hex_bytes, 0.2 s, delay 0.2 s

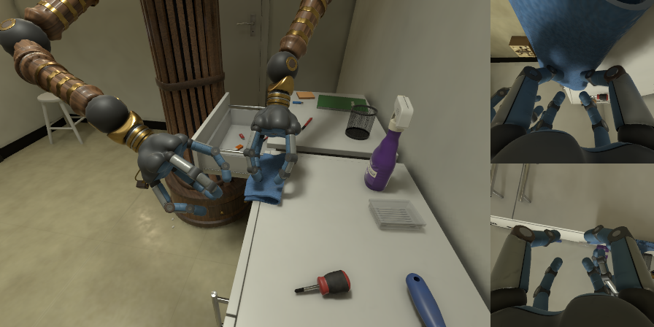R -77 364 391, 79 53 -31, 57 -45 69, 70, tips 0 -45 179, 44 0 179, 0 45 179, -45 0 179. L 59 385 474, -13 78 -61, 81 44 39, 50, tips 0 35 179, 35 0 179, 0 -35 179, -35 0 179. Camera 1223, 0 59 81, 100 1 0

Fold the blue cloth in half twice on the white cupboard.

84B7FC7E9787810BE1A3F80080080080080080080080080080080080083183A7027DF7E47DDBCC8007D07F17D07FF7F0800800800800800800
